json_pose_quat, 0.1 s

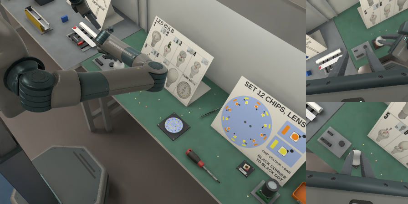R 576 56 135, 39 22 -89, 50 -87 0, 21. L 558 193 308, 39 -4 -92, -32 -94 -9, 56. Base. Camera -62 -924 1277, 41 45 -79, 74 -67 0
{"right": {"position": [0.576, 0.056, 0.135], "rotation": [0.058, -0.940, -0.251, -0.223], "gripper": 0.021}, "left": {"position": [0.558, 0.193, 0.308], "rotation": [0.014, -0.966, 0.168, -0.197], "gripper": 0.056}, "base": [0.000, 0.000, 0.000]}

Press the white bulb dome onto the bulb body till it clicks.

{"right": {"position": [0.554, 0.044, 0.175], "rotation": [0.058, -0.940, -0.252, -0.223], "gripper": 0.045}, "left": {"rotation": [0.015, -0.966, 0.168, -0.198]}}
